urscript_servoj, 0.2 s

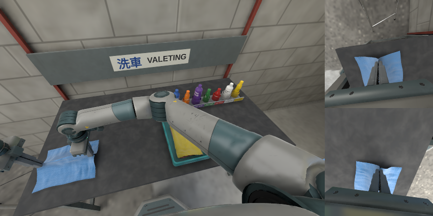R joints 70 -16 -93 77 -110 81 3, 452 291 60, -1 14 -99, -100 -3 0, 3. L joints 94 82 -120 107 -90 61 -66, 447 523 60, 1 -14 -99, 100 3 0, 3. Torso joints 762. Base. Head -12 48. Camera 132 -12 685, 65 -14 -74, -21 -98 0
servoj([1.2149, -0.2864, -1.6177, 1.3525, -1.9256, 1.4060, 0.0537]) # right
rq_move(249) # right
servoj([1.6386, 1.4384, -2.0950, 1.8672, -1.5674, 1.0644, -1.1517]) # left
rq_move(249) # left
set_torso([0.762])
set_base([0.000, 0.000, 0.0000])
set_head([-0.2088, 0.8368])

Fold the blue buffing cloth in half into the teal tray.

servoj([1.2691, -0.2784, -1.5744, 1.3988, -1.8820, 1.4556, 0.0766]) # right
rq_move(243) # right
servoj([1.6946, 1.4712, -2.0415, 1.9063, -1.5454, 1.1727, -1.1432]) # left
rq_move(243) # left
set_base([0.000, 0.000, -0.0004])
